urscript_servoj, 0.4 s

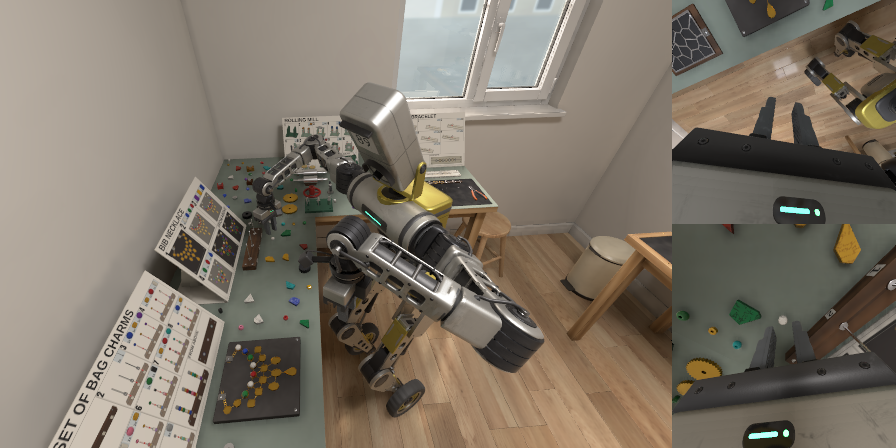R joints 91 99 -105 119 -97 78 -93, 292 -436 58, 0 0 -100, 91 41 0, 24. L joints 124 55 -90 115 120 -106 3, 341 214 317, 0 -1 -100, -87 -49 1, 24. Torso joints 379. Base. Camera 565 547 877, -40 -67 -63, -85 52 -1
servoj([1.5930, 1.7290, -1.8284, 2.0815, -1.6854, 1.3674, -1.6306]) # right
rq_move(199) # right
servoj([2.1586, 0.9591, -1.5758, 2.0021, 2.0967, -1.8448, 0.0586]) # left
rq_move(199) # left
set_torso([0.379])
set_base([0.000, 0.000, 0.0000])

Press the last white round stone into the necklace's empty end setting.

servoj([1.5703, 1.7197, -1.8496, 2.0893, -1.7342, 1.3287, -1.5587]) # right
set_base([0.000, 0.000, -0.0003])
